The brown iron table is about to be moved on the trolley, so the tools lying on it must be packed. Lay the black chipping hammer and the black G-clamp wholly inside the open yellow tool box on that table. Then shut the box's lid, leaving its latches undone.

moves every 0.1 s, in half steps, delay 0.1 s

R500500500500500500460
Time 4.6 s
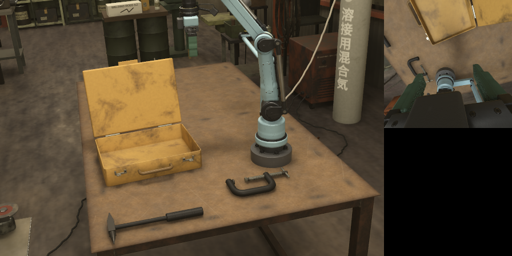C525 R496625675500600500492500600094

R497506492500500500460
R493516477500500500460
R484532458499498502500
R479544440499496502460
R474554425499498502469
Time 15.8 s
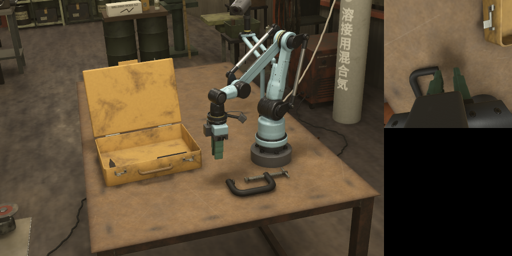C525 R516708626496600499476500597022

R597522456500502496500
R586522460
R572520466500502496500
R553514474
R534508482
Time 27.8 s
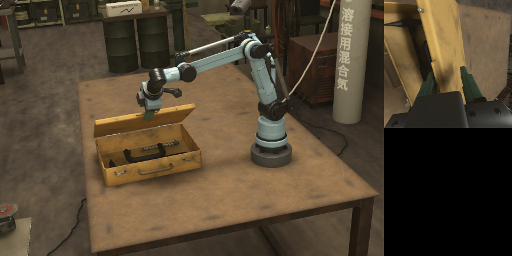C525 R451675653471576558478436573047

R511590461507506494500
R509584465506506496500
R509568471503504497500
R508550477503504497500
R505536485
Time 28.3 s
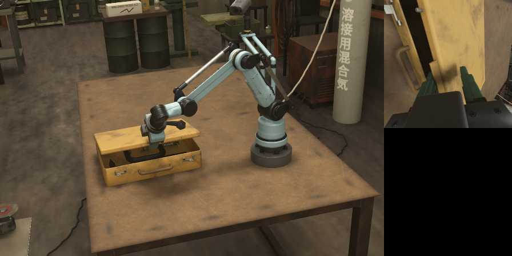C525 R454698643477573564479432570047

R502528490501502498500
R500524496501502498500
R499520497
R501520498501500498500
R501520498
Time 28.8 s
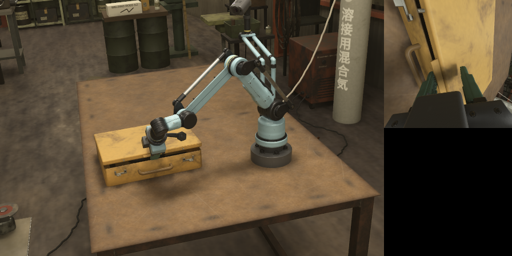C525 R455706641479572566480431569047

R500518500
R500514500
R500508500
hold
hold
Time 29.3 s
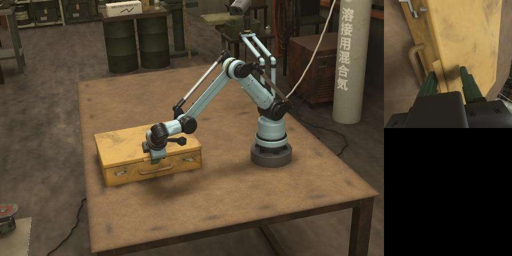C525 R455710641480572566479431569046

hold
R502492490
R505480480500500500523
R510464467
R514452460
R512438464
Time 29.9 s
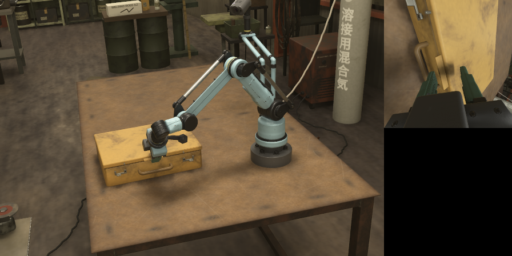C525 R457704635480572566479431569046

R508426473
R505428485
R504438491
R502456496
R501472498
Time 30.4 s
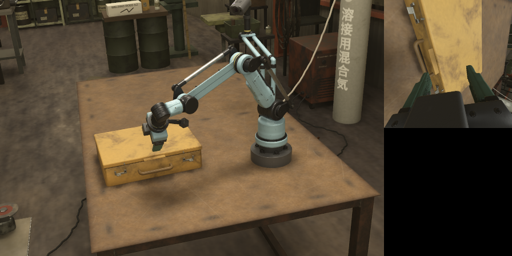C525 R459687630480572566479431569069

R500488500
hold
hold
hold
hold
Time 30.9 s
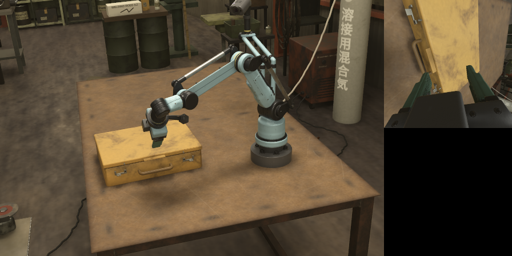C525 R459685630480572566479431569069

hold
hold
hold
hold
hold
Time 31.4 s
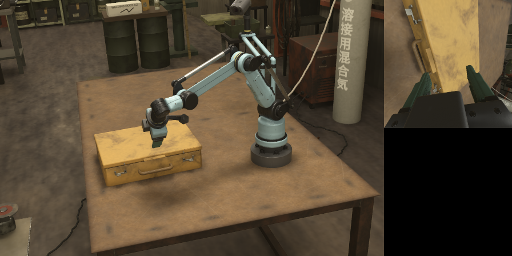C525 R459685630480572566479431569069

done
